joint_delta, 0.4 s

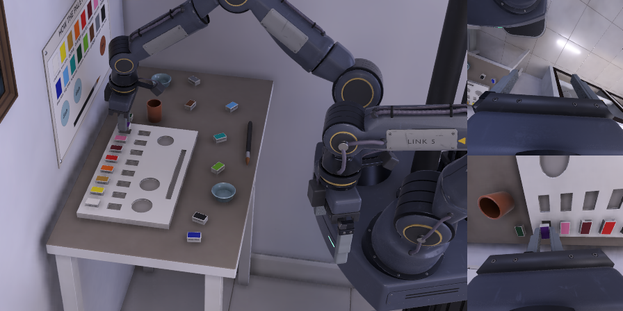R joints 21 50 -1 68 -33 54 17, 568 -446 42, 4 -17 -98, 34 93 -15, 18. L joints -28 -17 -12 123 -23 80 22, 261 241 270, 0 0 -100, 0 100 0, 110. Torso joints 529. Base. Camera 644 1154 1209, -17 -76 -62, -98 20 3

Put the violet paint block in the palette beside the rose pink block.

R504506502506503487501494 B500500500
